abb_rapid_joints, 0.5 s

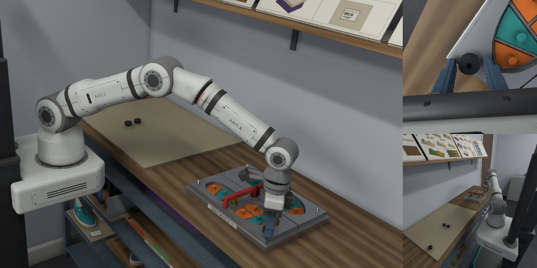R joints 64 57 59 0 64 165, 371 -634 54, 0 0 -100, 75 66 0, 39. Torso joints 508. Base. Camera -442 -1271 763, 59 69 -41, 78 -62 9
MoveAbsJ [63.9,57.0,58.7,0.2,64.3,164.7], vmax, fine, tool0;
g_MoveTo 38.8;
Set_torso [507.8];
Set_base [0.0,0.0,0.0];

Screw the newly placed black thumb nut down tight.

MoveAbsJ [63.9,57.2,58.5,0.1,64.5,134.0], vmax, fine, tool0;
g_MoveTo 36.7;
